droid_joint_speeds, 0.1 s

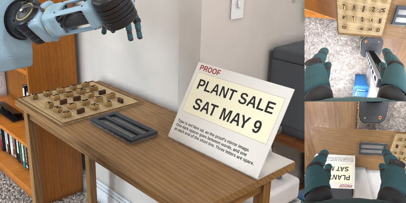R joints 134 75 -105 125 -64 106 143, 343 -279 425, 0 0 -100, 0 100 0, 112, tips 19 -66 131, 19 66 131, -19 66 131, -19 -66 131. L joints 7 111 15 124 119 -95 127, 343 329 414, 0 0 -100, 0 -100 0, 112, tips 19 66 131, 19 -66 131, -19 -66 131, -19 66 131. Torso joints 737. Base. Camera -602 -1438 736, 64 69 -34, 73 -68 0

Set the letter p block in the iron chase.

[-0.02, -0.03, -0.01, -0.04, -0.01, -0.01, -0.02, 0.00, 0.000, 0.000, 0.000, 0.000, 0.000, 0.000, 0.000, 0.000, 0.000, 0.000, 0.000, 0.000, -0.07, 0.04, 0.03, -0.03, 0.01, 0.04, -0.02, 0.00, 0.000, 0.000, 0.000, 0.000, 0.000, 0.000, 0.000, 0.000, 0.000, 0.000, 0.000, 0.000, 0.000, 0.019, 0.010, -0.18]
